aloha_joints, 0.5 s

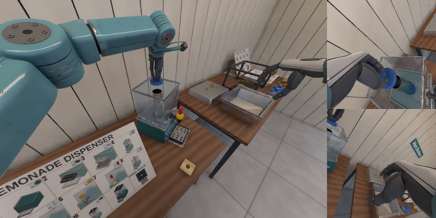R joints 91 72 -59 107 77 -63 21, 556 -337 403, 30 8 -95, 92 25 31, 71, tips 16 4 125, 22 90 126, 4 89 125. L joints 120 7 -104 57 78 -84 77, 655 98 376, 0 0 -100, -88 -47 0, 16, tips 15 -32 123, 20 -63 125, 3 -63 125. Torso joints 297. Base. Head 6 40. Camera 156 10 602, 76 9 -65, 11 -99 0
[2.092, 0.124, -1.813, 0.996, 1.370, -1.468, 1.337, 0.16, 0.015, -0.032, 0.123, 0.020, -0.063, 0.125, 0.003, -0.063, 0.125, 1.596, 1.255, -1.030, 1.873, 1.340, -1.096, 0.369, 0.74, 0.016, 0.004, 0.125, 0.022, 0.090, 0.126, 0.004, 0.089, 0.125, 0.297, 0.000, 0.000, 0.000, 0.112, 0.704]

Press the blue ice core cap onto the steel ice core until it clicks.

[2.074, 0.139, -1.820, 1.034, 1.346, -1.451, 1.372, 0.01, 0.016, -0.048, 0.118, 0.020, -0.052, 0.122, 0.004, -0.057, 0.123, 1.596, 1.254, -1.030, 1.872, 1.339, -1.096, 0.369, 0.74, 0.016, 0.004, 0.125, 0.021, 0.090, 0.125, 0.004, 0.090, 0.125, 0.298, 0.000, 0.000, 0.000, 0.112, 0.704]
